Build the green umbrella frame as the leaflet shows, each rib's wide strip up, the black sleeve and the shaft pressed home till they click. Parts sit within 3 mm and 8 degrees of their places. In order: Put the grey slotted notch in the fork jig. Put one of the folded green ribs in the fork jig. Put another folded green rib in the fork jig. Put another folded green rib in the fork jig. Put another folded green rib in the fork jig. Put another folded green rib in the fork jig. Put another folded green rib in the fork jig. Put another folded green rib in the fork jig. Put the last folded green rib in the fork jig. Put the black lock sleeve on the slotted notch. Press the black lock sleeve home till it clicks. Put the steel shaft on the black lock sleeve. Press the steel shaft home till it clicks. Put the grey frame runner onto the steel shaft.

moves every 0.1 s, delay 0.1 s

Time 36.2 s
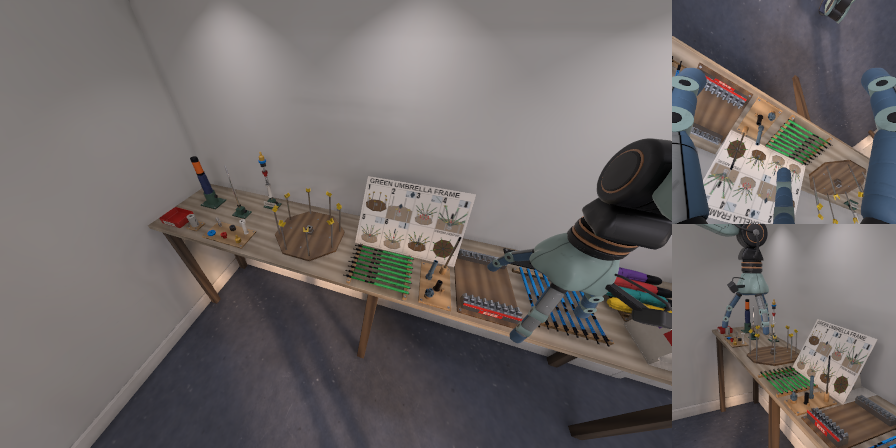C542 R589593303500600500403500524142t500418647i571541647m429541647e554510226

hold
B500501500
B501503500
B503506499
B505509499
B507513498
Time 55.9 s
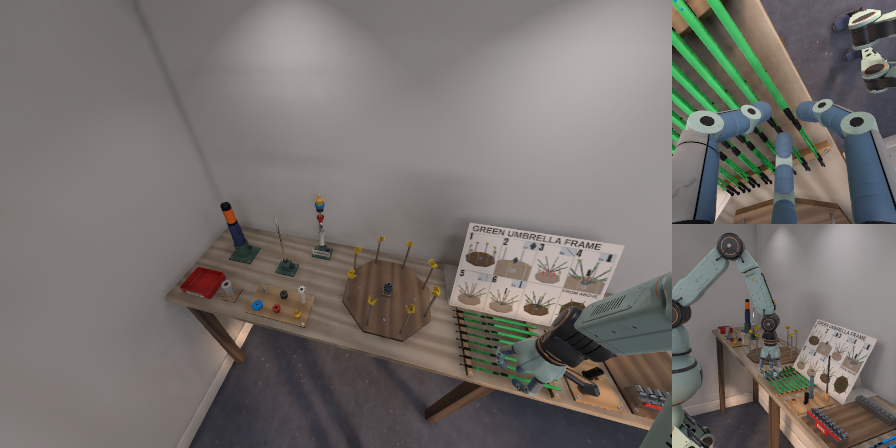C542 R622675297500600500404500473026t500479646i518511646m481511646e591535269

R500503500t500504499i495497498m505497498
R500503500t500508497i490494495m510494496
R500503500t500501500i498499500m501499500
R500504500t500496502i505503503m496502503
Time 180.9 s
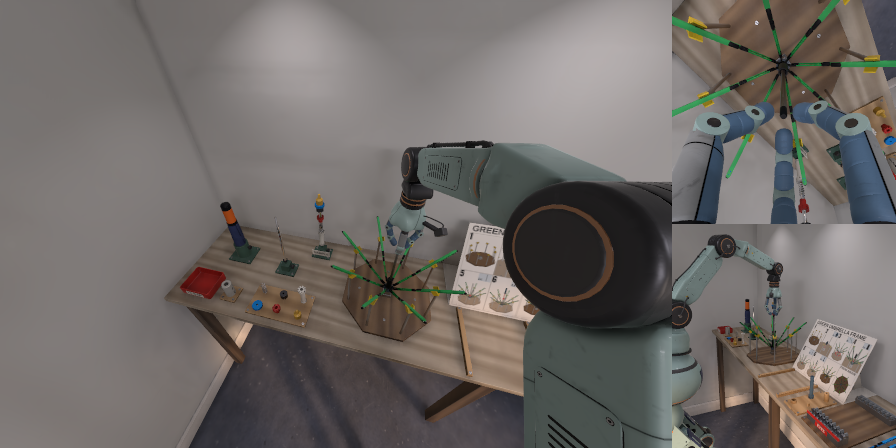C542 R548621361500600500402500481021t500481647i516509647m484509647e553532279

R500515500
R500509500
hold
hold
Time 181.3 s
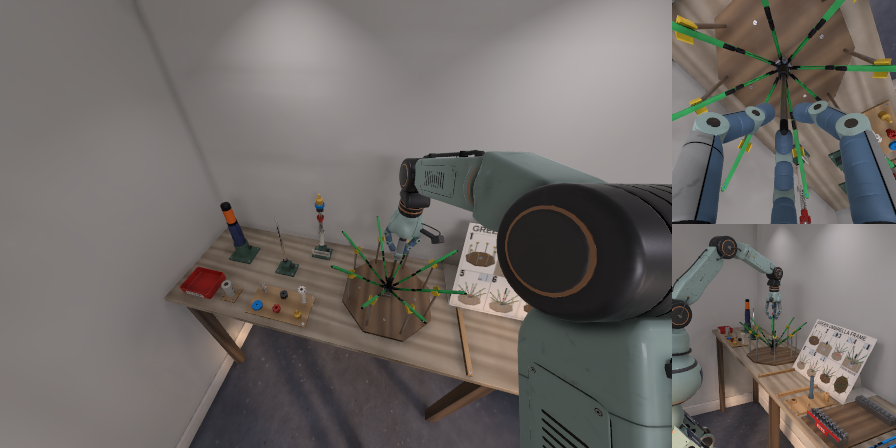C542 R548625361500600500402500481020t500482647i516509647m484509647e553533280

hold
Rt500510500i491495500m509495500
hold
hold
hold
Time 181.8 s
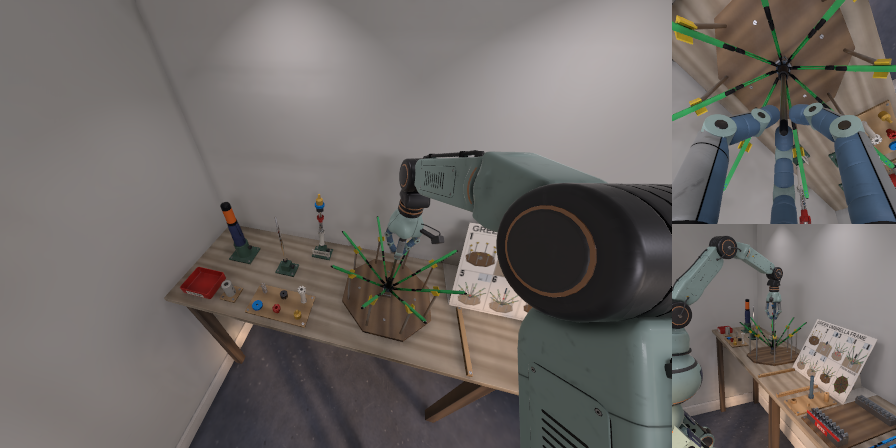C542 R548625361500600500402500481006t500490647i510506648m490506648e553533280

Rt500504499i495497498m505497498
Rt500506498i493496496m507496496
Rt500507497i491495495m509495495
Rt500508496i490494494m511494493
Rt500509495i489493493m512493492
Ri487492492m514492491
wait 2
R500499500
R500498500
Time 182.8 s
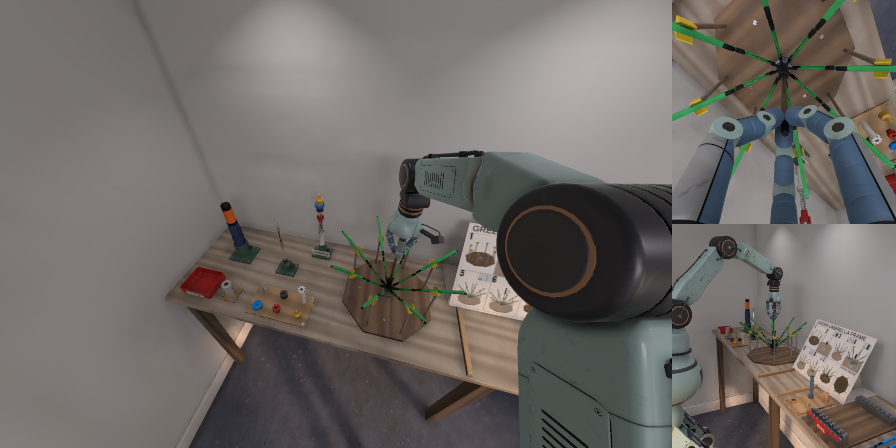C542 R548625361500600500402500481003t500491647i509505647m492505647e553533280

R500497500
hold
R500499500
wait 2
R501501500t500501500i499500500m501499500
R502503500500500501500t500500499i499500500m501500500
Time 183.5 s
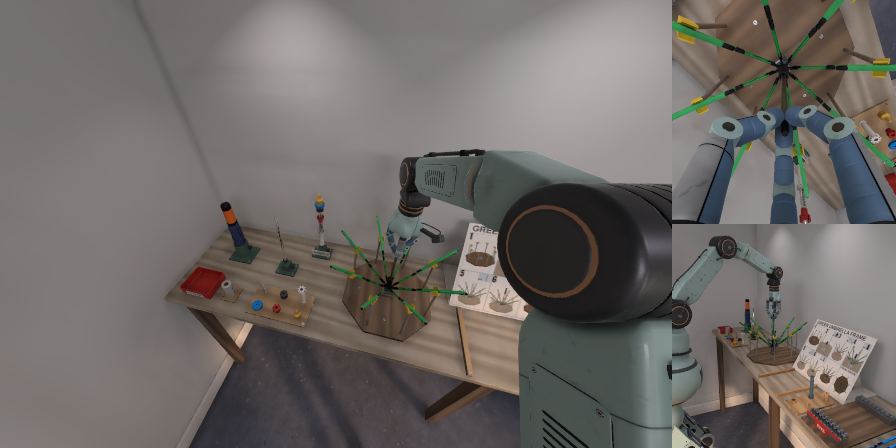C542 R548625361500600500402500481003t500491647i509505647m492505647e553533279

Rt500498500i502501500m498501500
R500500500t500496499i503502499m497502499
R499495499t500490500i509505499m492505499
R500490499t500486500i512507499m488507499
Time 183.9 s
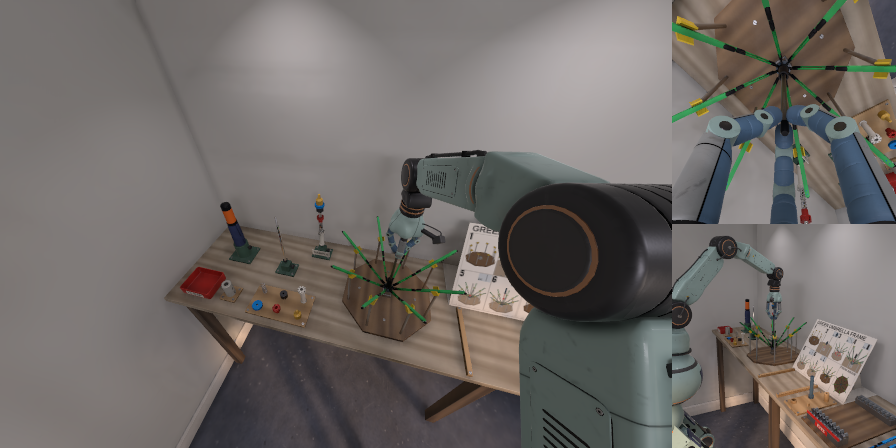C542 R549625361499600500402499481009t500488647i511506647m489506647e553533279

R504487498m490505500
R510485497500502500500i505503500m494503500
R518487493500505500500t500499500m498501500
R527493489500507500500
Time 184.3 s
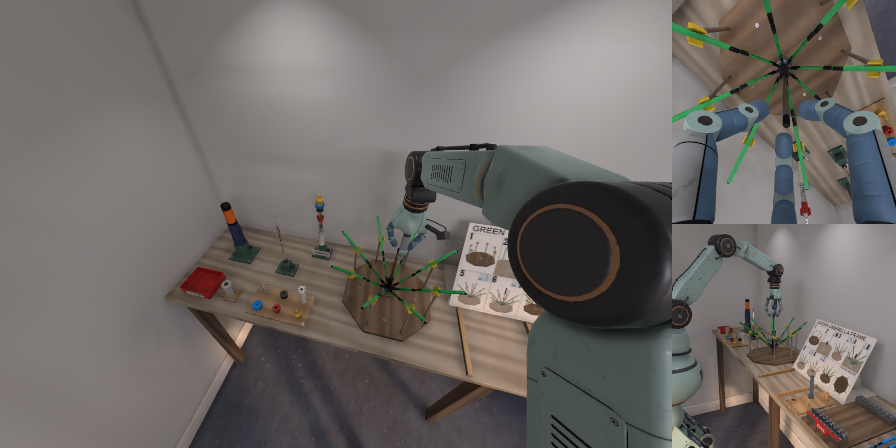C542 R551619360499600500401499483033t500475647i521512647m478512647e555530276

R538501484500510500500
R547508481500512500500
R551511479500513499500
R553513478499514499500
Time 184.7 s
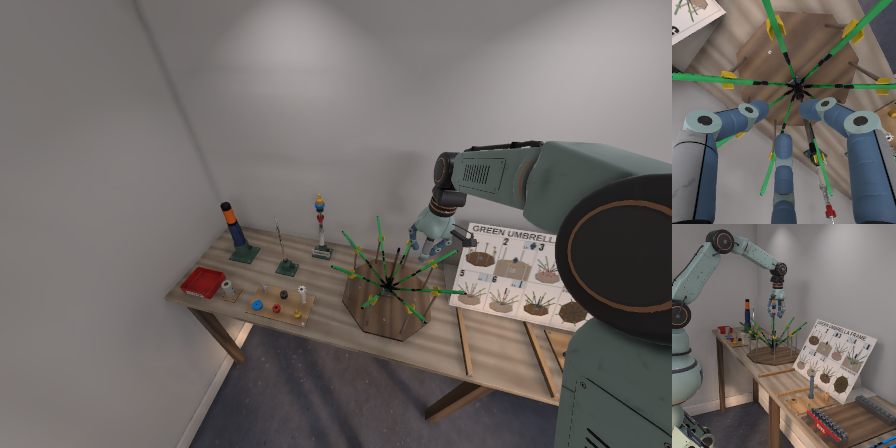C542 R569620353498600501400498498033t500475647i521512647m478512647e561527271

R554514478499514499500
R554515478500514500500
R555515477500514499500
R553514478499514499500
